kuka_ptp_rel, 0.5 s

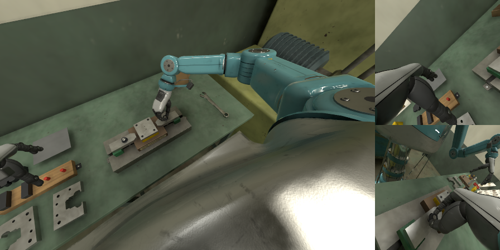R joints 69 39 -81 86 106 -68 -72, 430 -133 959, -1 -1 -100, -34 94 -1, 5, tips 14 32 124, 16 61 125, 7 43 66. L joints 17 27 2 132 27 -105 17, 424 294 1051, 0 0 -100, -100 0 0, 96, tips 15 12 123, 21 -106 124, 4 -106 125. Torso joints 401. Base. Head -34 59. Camera 96 -38 1441, 42 -28 -86, -55 -83 0

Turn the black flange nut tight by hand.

R: PTP_REL {A1 -8.15, A2 9.63, A3 3.43, A4 23.11, A5 -42.60, A6 16.24, A7 72.96}
R: GRIP(0.0)
R: SET_middle({middle_x 0.0, middle_y 0.6, middle_z -1.6})
L: PTP_REL {A1 0.17, A2 0.01, A3 -0.03, A4 0.04, A5 0.04, A6 -0.17, A7 0.05}
